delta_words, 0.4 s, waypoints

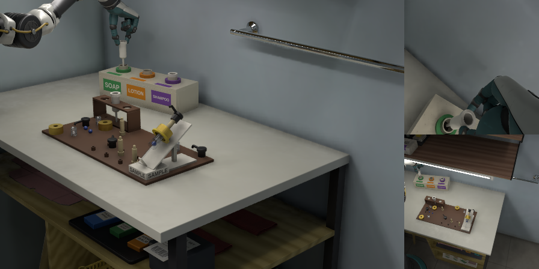R -255 482 2147, -1 100 -1, 65 1 76, 15, tips 15 24 124, 15 63 125, 7 45 63, -10 43 56, -22 41 51. Base. Camera 1469, 0 35 94, 100 0 0

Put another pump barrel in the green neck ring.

R down 36 away 1 tipaway 0 close 14t501511497i502487496m500500500r500500500l501499501 B500500500
